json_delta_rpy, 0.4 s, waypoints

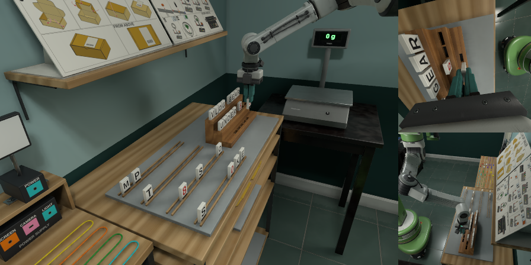R 696 -390 134, 0 0 -100, -99 12 0, 9. Base. Camera 511 656 520, 33 -83 -46, -94 -35 -4

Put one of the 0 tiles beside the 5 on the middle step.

{"arm": {"position": {"x": 30.2, "y": -53.7, "z": -8.0}, "rotation": {"roll": -0.2, "pitch": -0.1, "yaw": -0.1}, "grip": 0.00}}
